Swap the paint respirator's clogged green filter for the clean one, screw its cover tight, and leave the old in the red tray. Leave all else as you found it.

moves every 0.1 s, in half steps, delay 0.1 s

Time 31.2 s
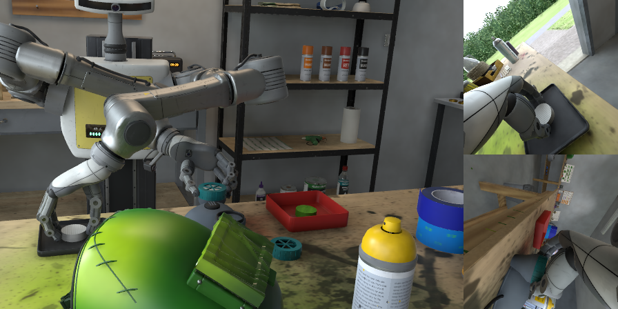C516 R493591496529542414595500532054t513516634i525585636m507585635r489579631e384523507 L429601465500600500597500524041t514478635i525421636m507421636r489422632e518534526

Rt500523496 L500496502t501486497i499506498m500500499
Rt500522496 L500484502t502478495i499510497m500503498
Rt500522496 L504468501500498500500t501480495i499511497m500505498
Rt500522496 L518444502500488500500t501481495i499514497m500507498r500501500
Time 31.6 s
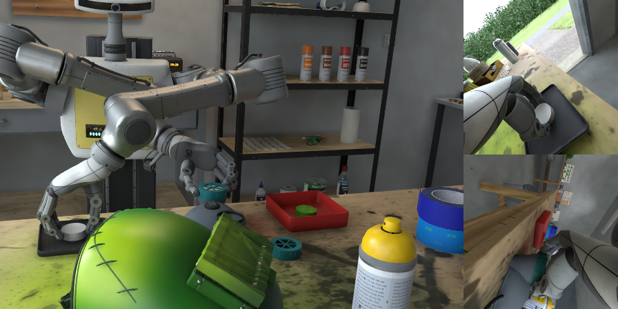C516 R493591496529542414595500532054t513515634i525585636m507585635r489579631e384523507 L429599465500600500597500524040t514476634i525421635m507420635r489426632e518533527

Rt500522496 L538424503500474500500t501481496
Rt500522496 L565420504500458500500t501481496e544434548
Rt500522496 L586430503500446500500t501481496e553430562
Rt500522496 L598452504500440500500t501481496i498513498e554444565
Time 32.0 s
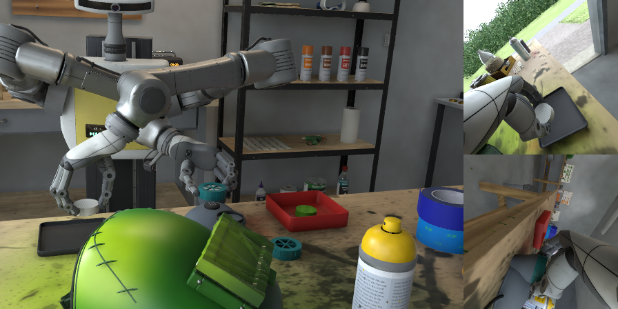C516 R493591496529542414595500532054t513516634i525585636m507585635r489579631e384523507 L440584465500600500588500547039t514476634i526421635m507421635r489427632e528519538

Rt500522496 L602476503500438500500t501481496e551460562
Rt500522496 L604490503500436498500t501481496
Rt500522496 L602498503500436498500t501481495
Rt500522496 L602500503500436498500t501481495
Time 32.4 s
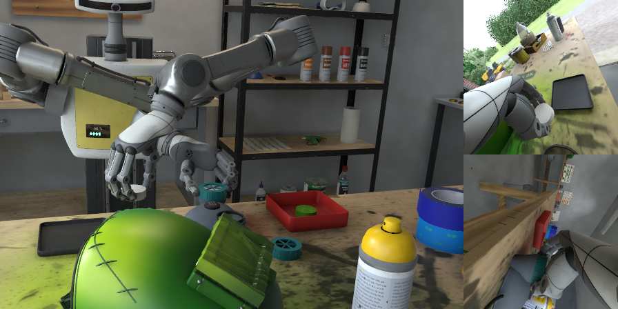C516 R493591496529542414595500532054t513516634i525585636m507585635r489579631e384523507 L460579466500600500562500579039t514476634i525421636m507421635r489427632e537513548

Rt500522496 L602500503500434498500t501481495
Rt500522496 L602498503500434498500t501481496
Rt500522496 L600500502500438498500t501481496e523502530
Rt500522496 L594508503500442498500t501481496e517502523
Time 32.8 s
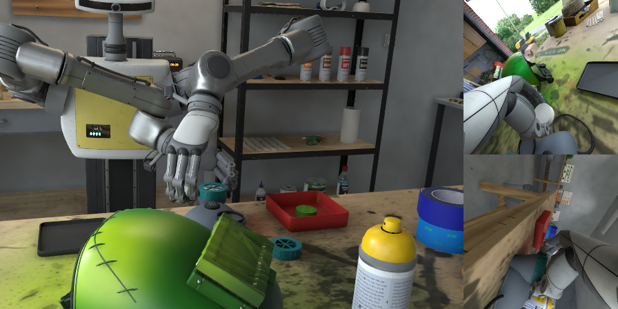C516 R493591496529542414595500532054t513516634i525585636m507585635r489579631e383524507 L486579466499600500511500599039t514476634i525421636m507421635r489427632e547513560

Rt500522496 L582512502500448498500t501481496e512506511
Rt500522496 L555514501500464498500t501481496
Rt500522496 L533514502501478496500t501481496
Rt500522496 L512508501t501481495
